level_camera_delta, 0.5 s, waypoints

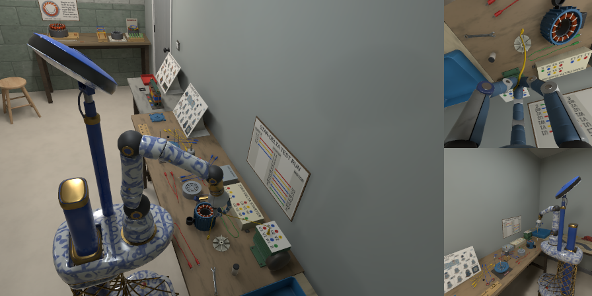R 110 988 865, 22 97 12, 41 -20 89, 5, tips 0 -9 146, 8 5 146, -10 6 147. Base. Camera 1302, 7 59 80, 99 -11 0

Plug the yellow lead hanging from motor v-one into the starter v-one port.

R469535459484474524499t500500501i500500500m502498499 B500500500
